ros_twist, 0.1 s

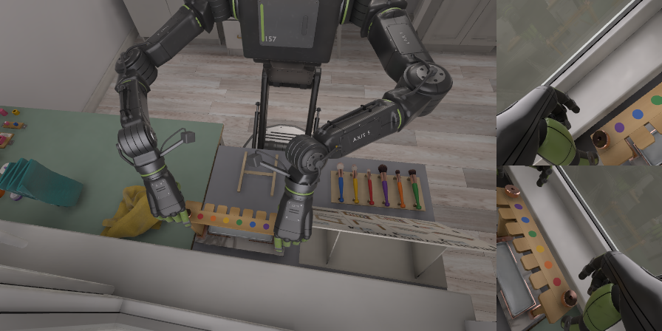R 635 -191 232, 0 0 -100, 83 55 0, 41, tips 15 9 124, 15 86 125, 6 43 74, -10 40 66, -21 39 60. L 646 71 235, 0 0 -100, -100 6 0, 44, tips 15 -7 125, 15 -88 126, 6 -44 74, -10 -40 66, -22 -39 60. Base. Camera 819 71 871, -46 -17 -87, -20 98 -8

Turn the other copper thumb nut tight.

right_twist: {linear: {x: 0.000, y: 0.001, z: -0.006}, angular: {x: 0.00, y: 0.01, z: -0.08}}
right_gripper: {position: 0.025}
right_thumb: {thumb_x: 0.000, thumb_y: 0.024, thumb_z: 0.001}
right_index: {index_x: 0.000, index_y: -0.033, index_z: -0.001}
right_middle: {middle_x: 0.000, middle_y: 0.000, middle_z: 0.000}
right_ring: {ring_x: 0.000, ring_y: 0.000, ring_z: 0.000}
right_little: {little_x: 0.000, little_y: 0.000, little_z: 0.000}
left_twist: {linear: {x: -0.016, y: -0.010, z: -0.005}, angular: {x: 0.00, y: 0.00, z: 0.49}}
left_gripper: {position: 0.030}
left_thumb: {thumb_x: 0.001, thumb_y: -0.030, thumb_z: 0.004}
left_index: {index_x: 0.001, index_y: 0.042, index_z: 0.004}
left_middle: {middle_x: 0.000, middle_y: 0.000, middle_z: 0.000}
left_ring: {ring_x: 0.000, ring_y: 0.000, ring_z: 0.000}
left_little: {little_x: 0.000, little_y: 0.000, little_z: 0.000}
cmd_vel: {linear: {x: 0.000, y: 0.000}, angular: {z: 0.00}}
